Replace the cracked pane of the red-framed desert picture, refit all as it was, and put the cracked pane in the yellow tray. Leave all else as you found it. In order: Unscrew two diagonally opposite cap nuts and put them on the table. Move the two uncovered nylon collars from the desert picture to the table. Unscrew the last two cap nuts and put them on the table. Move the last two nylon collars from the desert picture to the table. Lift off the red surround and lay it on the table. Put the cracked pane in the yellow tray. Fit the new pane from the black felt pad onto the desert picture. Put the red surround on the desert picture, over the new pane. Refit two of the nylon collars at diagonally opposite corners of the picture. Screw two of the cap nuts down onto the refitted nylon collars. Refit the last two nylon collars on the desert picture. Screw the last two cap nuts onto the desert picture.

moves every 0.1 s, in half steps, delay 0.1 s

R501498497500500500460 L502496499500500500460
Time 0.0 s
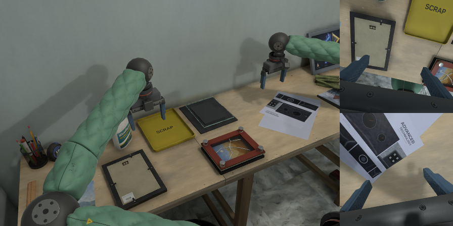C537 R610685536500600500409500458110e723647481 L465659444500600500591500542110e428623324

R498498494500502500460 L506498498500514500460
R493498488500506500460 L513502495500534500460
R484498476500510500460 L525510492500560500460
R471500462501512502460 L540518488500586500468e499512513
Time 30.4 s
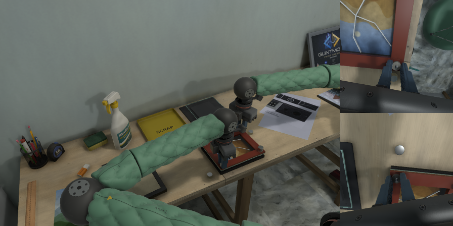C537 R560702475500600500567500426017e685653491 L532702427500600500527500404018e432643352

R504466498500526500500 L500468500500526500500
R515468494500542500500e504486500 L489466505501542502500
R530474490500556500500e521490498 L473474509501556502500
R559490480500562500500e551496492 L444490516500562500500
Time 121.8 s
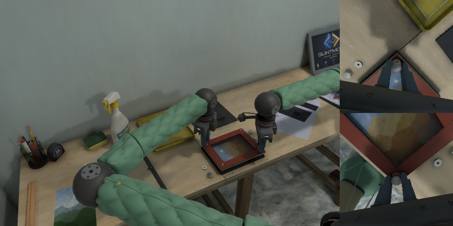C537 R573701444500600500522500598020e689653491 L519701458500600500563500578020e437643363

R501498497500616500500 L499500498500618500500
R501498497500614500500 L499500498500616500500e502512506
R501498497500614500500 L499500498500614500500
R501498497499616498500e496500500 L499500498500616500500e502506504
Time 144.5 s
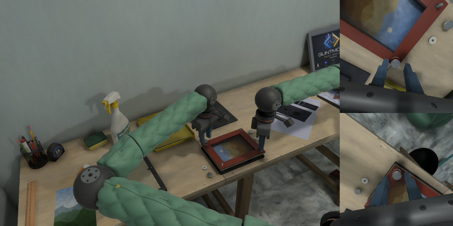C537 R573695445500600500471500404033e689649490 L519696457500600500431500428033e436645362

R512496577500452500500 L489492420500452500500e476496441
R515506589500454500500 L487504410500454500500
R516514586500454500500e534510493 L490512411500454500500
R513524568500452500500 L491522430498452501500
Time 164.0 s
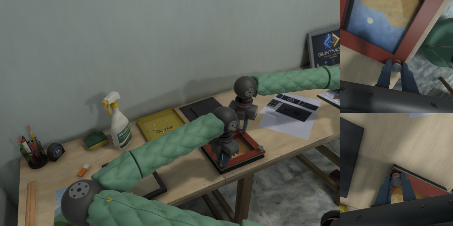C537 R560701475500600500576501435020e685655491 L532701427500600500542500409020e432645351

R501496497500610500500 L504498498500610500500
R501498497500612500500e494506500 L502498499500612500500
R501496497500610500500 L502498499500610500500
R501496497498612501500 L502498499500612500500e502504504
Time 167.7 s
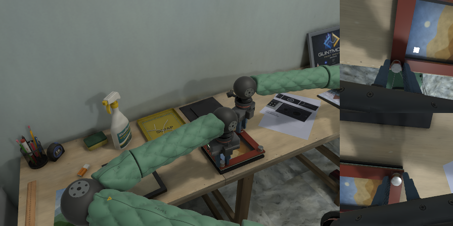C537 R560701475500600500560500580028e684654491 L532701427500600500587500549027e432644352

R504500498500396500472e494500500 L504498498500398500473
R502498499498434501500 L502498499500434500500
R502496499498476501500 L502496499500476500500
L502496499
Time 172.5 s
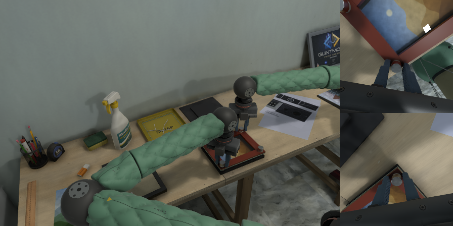C537 R560702475500600500599500511027e684654491 L532702427500600500595500469027e432646351

R501498497501388502500e498502501 L502498499500388500500e500504504
R502498499501390502500 L502496499500388500500
R504496500500390500500 L502496499500388500500e502498504
R504498498500390500500 L503498497500390500500
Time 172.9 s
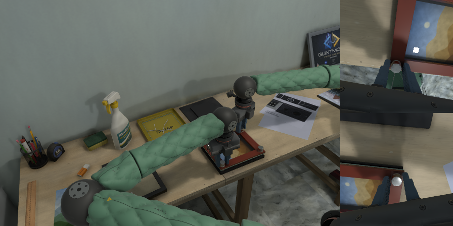C537 R560702475500600500567500574027e685654491 L532702427500600500592500540027e432646351

R502498499500398500473e494502500 L502498499500398500473
R502498499500434500500 L502498499500434500500
hold
hold
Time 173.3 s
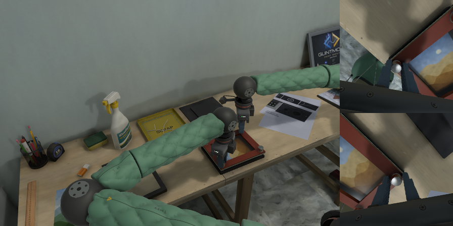C537 R560702475500600500514500599021e684653491 L532702427500600500554500584020e432645351

hold
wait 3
R501496497500544500500 L504496498500544500500
R501496497500588500500 L504498498500590500500e502506506
R501496497500610500500 L504498498500610500500
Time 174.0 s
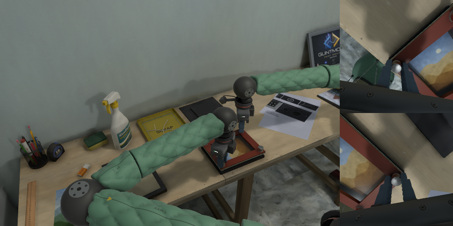C537 R560702475500600500526500597020e684654491 L532702427500600500563500578020e432645352

R501496497500612500500e494504500 L502496499500612500500
R501496497500610500500 L502498499500610500500e502504504
R501496497500610500500 L502498499500610500500
R501496497500614500500 L502498499500612500500
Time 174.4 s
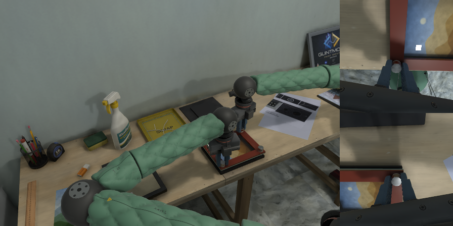C537 R560702475500600500591500541020e685654491 L532702427500600500600500499020e432645351

R501496497500614500500 L502496499500612500500e502504504
R501496497500612500500e494504500 L502496499500612500500
R501498497500606500500 L502498499500606500500
R501496497500580500500 L502498499500580500500
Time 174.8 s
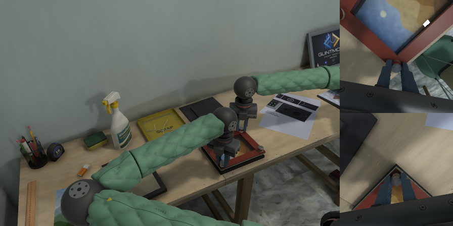C537 R560702475500600500595500470020e685655491 L532702427500600500574500433020e432645351

R501496497500554500500 L502496499500554500500
R501496497500540500500 L502496499500540500500
R501496497500538500500 L502496499500536500500
R501496497500536500500 L502496499500536500500
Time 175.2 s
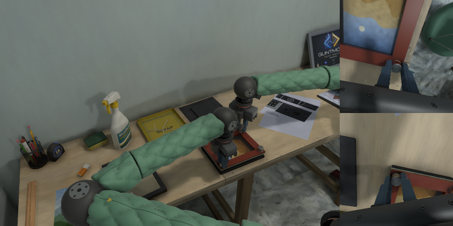C537 R560702475500600500569500428020e685656491 L532702427500600500533500406020e432646351

R501496497500540500500 L502496499500542500500
R501496497500566500500e494502500 L502496499500568500500e502502506
R501496497500594500500 L502496499500594500500
R499496498500608500500 L502496499500606500500
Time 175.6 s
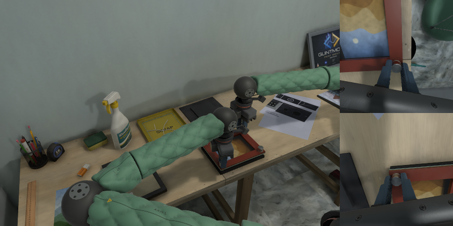C537 R560702475500600500535500406020e685656491 L532702427500600500493500400020e432646351

R500496500500612500500e494508500 L502496499500612500500e502504506
R502496499500612500500 L502496499500612500500
R502496499500610500500 L502498499500610500500
R502496499500612500500e494508500 L502496499500612500500e500504504
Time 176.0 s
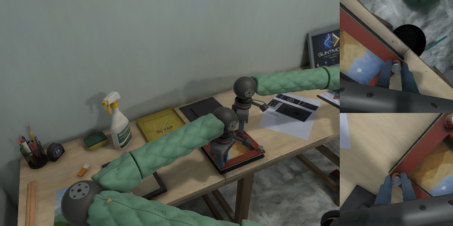C537 R560702475500600500466500406020e684656491 L532702427500600500430500428020e432647351

R502496499500612500500 L502496499500612500500
R502496499500612500500 L502498499500614500500
R502498499500486500500e496506500 L502498499500486500500e503504501
hold
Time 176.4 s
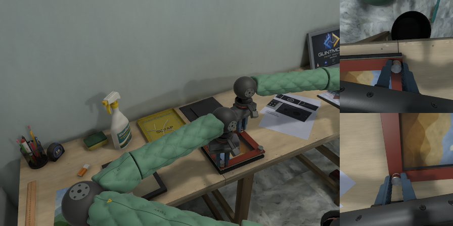C537 R560702475500600500408500462020e684657491 L532702427500600500400500504021e432647351

hold
hold
hold
R504498498500538500500 L502498499500538500500
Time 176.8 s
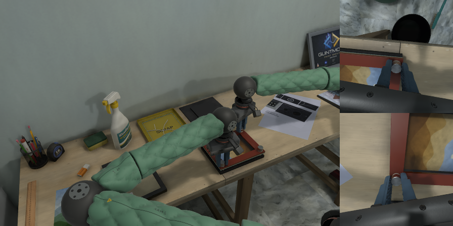C537 R560702475500600500422500437020e684657491 L532702427500600500403500475020e432647351

R504498498500576500500 L502498499501578502500
R504498498500594500500e496510500 L503498501503596501500
R504498498500592500500 L504498500500592500500
R502498499500560500500 L504498498500560500500
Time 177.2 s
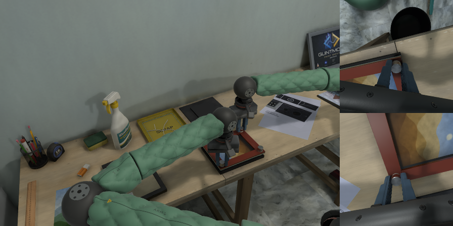C537 R560702475500600500403500475020e684658491 L531702428500600500402500517020e432647351

hold
hold
R501498497501504502500
hold
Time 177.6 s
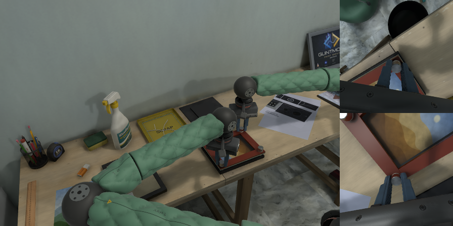C537 R560702475500600500400500500020e684658491 L531702428500600500409500541020e432648351

hold
R502498499500500500500 L502498499500500500500
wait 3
R502498499500500500513 L502498499500500500513
hold
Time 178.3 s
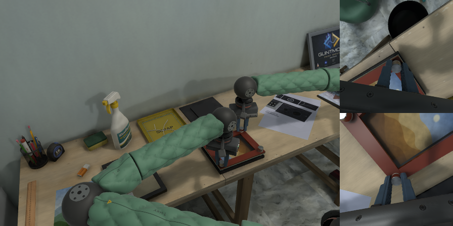C537 R560702475500600500400500501020e684658491 L531702428500600500409500541020e432648351

hold
hold
hold
R501490497 L504490498
R501482497 L506482498500502500500
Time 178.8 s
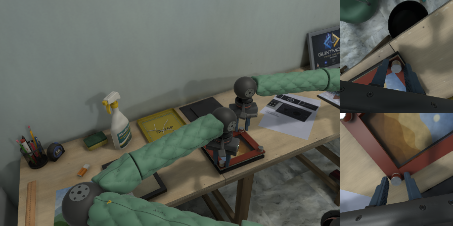C537 R560702475500600500400500501033e684658491 L531702428500600500409500541033e432648351

R501468497 L506468498500500500500
R502454499500502500527 L501454497500496500527
R507444501 L496444495500492500500
R515442505 L487442495500488500500
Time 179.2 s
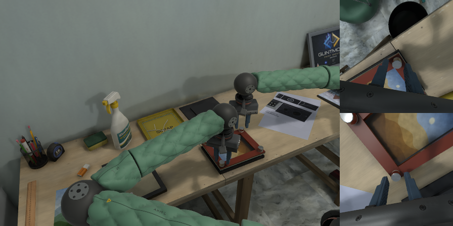C537 R560696475500600500400500501033e684656491 L532696427500600500409500541033e432645351

R533440512 L471440488500486500500
R551436518 L455434480500486500500e486470450
R559434521 L446434474500486500500e484474440
R559438521 L446440474500486500500e488484444
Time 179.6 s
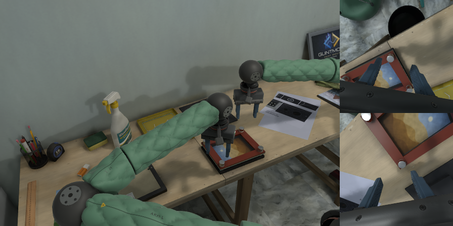C537 R566684478500600500400500502060e689650490 L525684425500600500405500532060e430640344

R546458518 L457458481498488501500e490494459
R531474511 L473474487499492503500e495494478
R516488507 L487488495
L497494499500498500500
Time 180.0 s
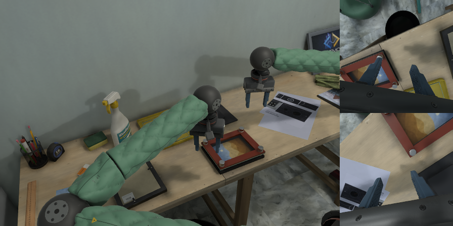C537 R576674482500600500400500502060e699646489 L516675421500600500403500524060e427636333

L502496499
hold
hold
hold
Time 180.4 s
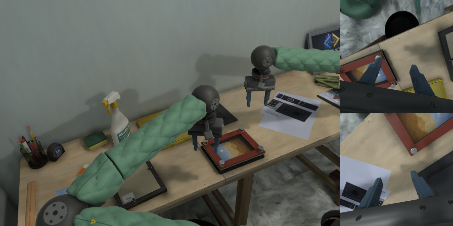C537 R576674482500600500400500502060e699646489 L515674421500600500403500523060e427636333

hold
hold
hold
hold
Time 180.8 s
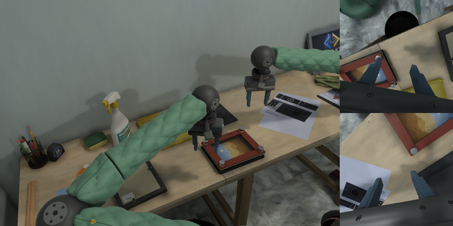C537 R576674482500600500400500502060e699646489 L516674421500600500403500523060e427636333

hold
hold
hold
hold
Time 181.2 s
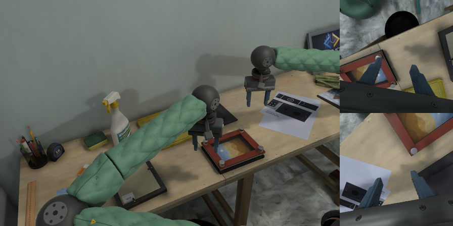C537 R576674482500600500400500502060e699646489 L516674421500600500403500523060e427636333

done
